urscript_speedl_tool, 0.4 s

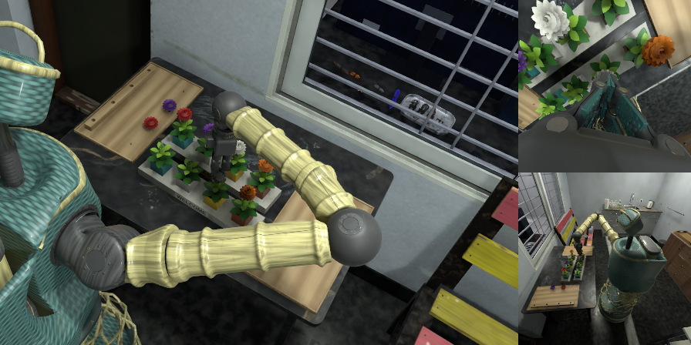R 71 1224 996, -1 100 0, 14 1 -99, 0. Base. Camera 1428, 12 77 62, 99 -15 0

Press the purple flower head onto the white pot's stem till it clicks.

speedl(in_tool([-0.017, -0.167, -0.058, -0.01, 0.02, 0.00]), a=5)
rq_move(167)
set_base([0.000, 0.000, 0.000])
